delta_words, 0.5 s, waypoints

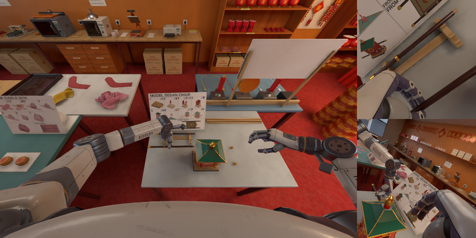R 352 495 243, -47 88 10, -65 -42 64, 44, tips 14 18 124, 24 76 125, 6 76 125, -10 40 66, -22 39 59. L -60 729 355, 0 83 -56, 1 -56 -83, 8, tips 15 -36 124, 24 -59 125, 6 -58 125, -10 -43 56, -22 -42 51. Base. Head 0 51. Camera 1612, 0 78 63, 100 0 0

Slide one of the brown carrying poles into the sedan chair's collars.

R right 0 open 1t500500500i500501500m500500500r500500499l500500499 L right 8 down 3 near 3 tipnear 1 close 8t500491497i500504498m499505497r500501500l501501500 B500500500
